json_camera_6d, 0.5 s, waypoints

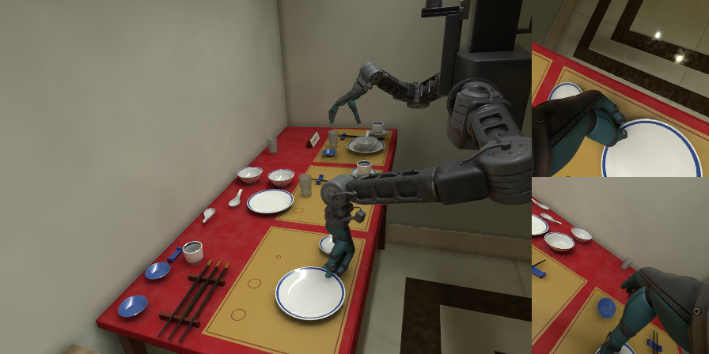R 343 -243 1553, 11 89 44, -92 -8 38, 96, tips 15 -12 123, 21 106 124, 4 106 125, -13 107 122. L 165 250 929, -47 88 -5, -63 -37 -68, 0, tips 17 -44 123, 24 -56 125, 5 -57 124, -12 -54 120. Base. Camera 1435, -11 -89 -44
{"right": {"position": [0.343, -0.243, 1.553], "rotation": [-0.376, 0.443, -0.814, -0.920, -0.077, 0.383], "gripper": 0.096, "thumb": [0.015, -0.012, 0.123], "index": [0.021, 0.106, 0.124], "middle": [0.004, 0.106, 0.125], "ring": [-0.013, 0.107, 0.122]}, "left": {"position": [0.165, 0.250, 0.929], "rotation": [0.621, 0.284, -0.731, -0.630, -0.374, -0.680], "gripper": 0.000, "thumb": [0.017, -0.044, 0.123], "index": [0.024, -0.056, 0.125], "middle": [0.005, -0.057, 0.124], "ring": [-0.012, -0.054, 0.120]}, "base": [0.000, 0.000, 0.000]}

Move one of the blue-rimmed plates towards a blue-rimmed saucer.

{"right": {"position": [0.343, -0.243, 1.553], "rotation": [-0.376, 0.443, -0.814, -0.920, -0.076, 0.384], "gripper": 0.096, "thumb": [0.015, -0.012, 0.123], "index": [0.021, 0.106, 0.124], "middle": [0.004, 0.106, 0.125], "ring": [-0.013, 0.107, 0.122]}, "left": {"position": [0.166, 0.254, 0.930], "rotation": [0.621, 0.285, -0.730, -0.644, -0.346, -0.682], "gripper": 0.000, "thumb": [0.018, -0.075, 0.107], "index": [0.019, -0.040, 0.118], "middle": [0.004, -0.052, 0.121], "ring": [-0.011, -0.047, 0.116]}, "base": [0.000, 0.000, -0.001]}
